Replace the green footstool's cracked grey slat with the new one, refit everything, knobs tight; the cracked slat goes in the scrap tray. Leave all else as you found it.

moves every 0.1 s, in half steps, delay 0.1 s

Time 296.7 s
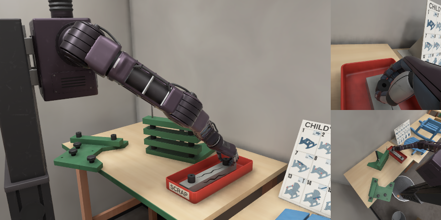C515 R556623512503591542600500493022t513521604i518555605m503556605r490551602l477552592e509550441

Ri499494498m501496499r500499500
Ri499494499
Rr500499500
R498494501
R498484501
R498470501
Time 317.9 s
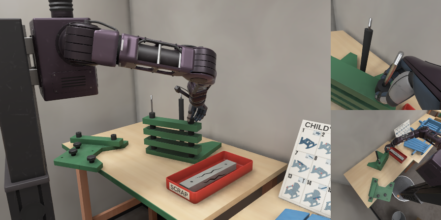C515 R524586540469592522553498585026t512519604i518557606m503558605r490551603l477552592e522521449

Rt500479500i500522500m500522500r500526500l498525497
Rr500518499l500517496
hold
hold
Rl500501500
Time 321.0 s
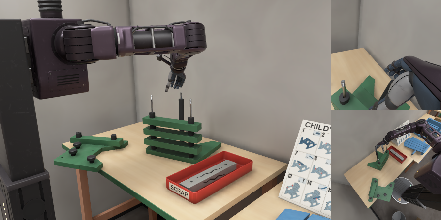C515 R499557565464592515532498595075t512495604i518582606m503583606r489583602l477583589e516502472

B484523578
B484523576
B485521571
B487519563
B489516555
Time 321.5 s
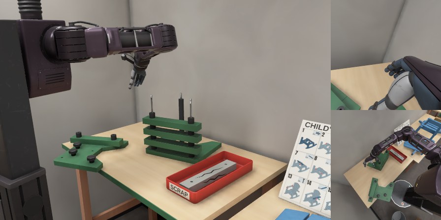C515 R453557591462592504505498600075t512495604i518582606m503583606r489583602l477583589e495502505

B491513545
B494510533
B496506519
hold
hold
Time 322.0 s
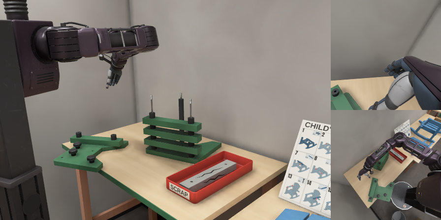C515 R426556598462592498490498599075t512495604i518582606m503583606r489583602l477583589e481502520

hold
hold
hold
R482532495500506493500
R472566491498512487500
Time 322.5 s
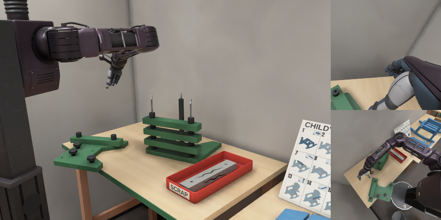C515 R427557598461592498490498599075t512495604i518582606m503583606r489583602l477583589e481502520

R462594487496518481500
R456606486497522478500
R454614486496524476500
R452616487497524475500e438578533
R452618487497524475500e427578531
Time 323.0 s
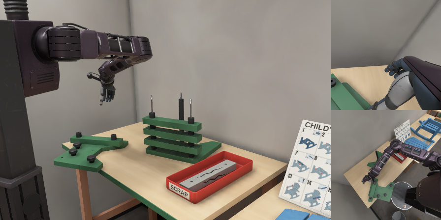C515 R418580595477597500505501600075t512495604i518582606m503583606r489583602l477583589e472514526

R452614487498522477500e419576527
R456604486498520480500
R463592489498518480500
R474574491497514485500
R481560494499508491500
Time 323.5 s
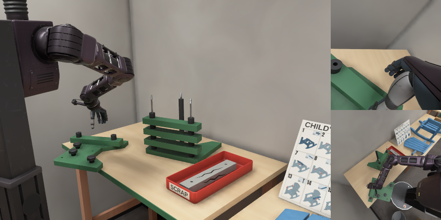C515 R408608592496600500524501597075t512495604i518582606m503583606r489583602l477583589e453533532

R491534497
R496512498501502497500
hold
hold
hold
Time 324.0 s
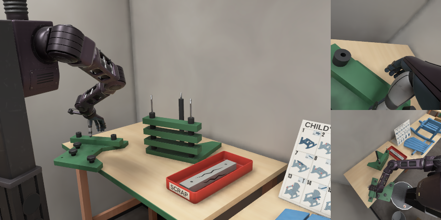C515 R406616592500600500528500596075t512495604i518582606m503583606r489583602l477583589e446539532

hold
R502500499
hold
hold
R500500500
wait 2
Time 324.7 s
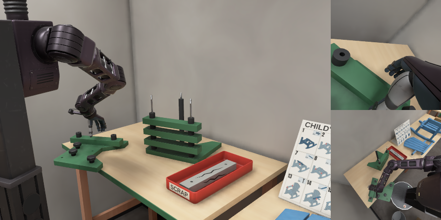C515 R407616592500600500528500596075t512495604i518582606m503583606r489583602l477583589e446539532

R497514499t500507500i500495499m501495499r500494500l500495502
R497530499t500513500i500489499m501489499r500488500l500490503
R497538499t500512500i500489500m500488500r500488500l500491503e484534484
R499536498t500512500i500487500m500488500r500488500l500491501e485538479
R499530498t500506500i500494500m500489500r500495500l500494500e486534480
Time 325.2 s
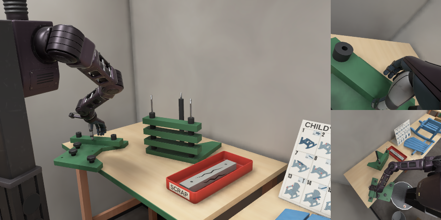C515 R407622592500600500528500596052t512507604i518571605m503572605r489571602l477573592e444543530

R499522498t500499500i500495500m500495500r500495500l500495500e488524486
R499516498t500502500i500499500m500501500r500499500l500495500
Rt501510499i500496500m500500499r500499500
Rt501517498i499494499m500498499r500499500
Rt501519497i499492499m500496499r500498500l500499500
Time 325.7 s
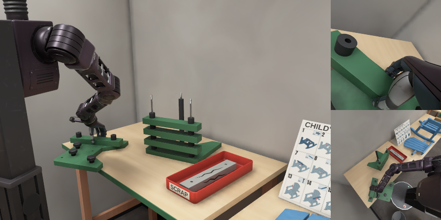C515 R407626592500600500528500596044t512510604i518566605m503567605r489567602l477566592e441548527

Ri500491499m500495500
Ri500491499
hold
R499494498
R499486498
R498474501
R498464501
R497468499
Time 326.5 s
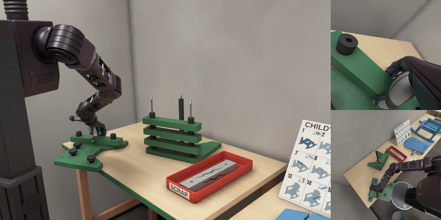C515 R407624592500600500528500596043t513511604i518566605m503567605r489566602l477566592e443547527

R499482498
R499492498
hold
hold
R505478497
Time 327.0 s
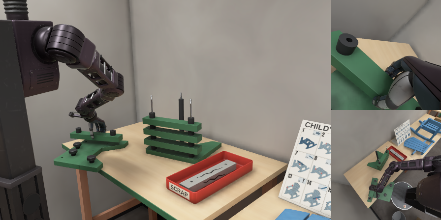C515 R407620592500600500528500596043t513511604i518566605m503567605r489566602l477566592e445545528

R514458493500502500500
R522442490e546466502
R525436487500504500500t499517498m500495499r500497499e548462503
R530426487500504500500e552458501
R533418484500504500500e555456496
